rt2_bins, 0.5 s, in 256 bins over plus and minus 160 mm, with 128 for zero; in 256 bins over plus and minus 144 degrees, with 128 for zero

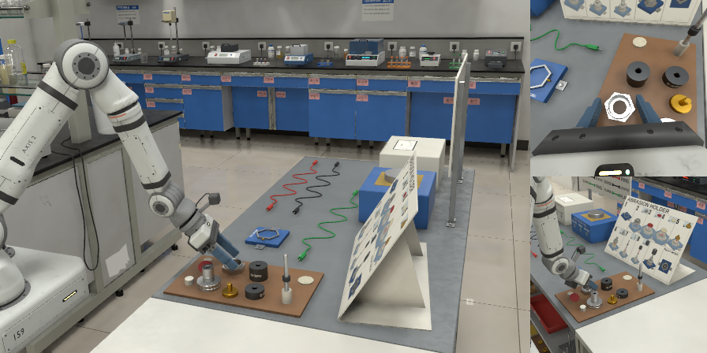R 463 375 41, 63 24 -73, 36 -93 1, 62. Base. Camera 1007 -760 677, -35 88 -32, 93 36 -4

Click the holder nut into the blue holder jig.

0 128 129 128 128 128 128 170 128 128 128
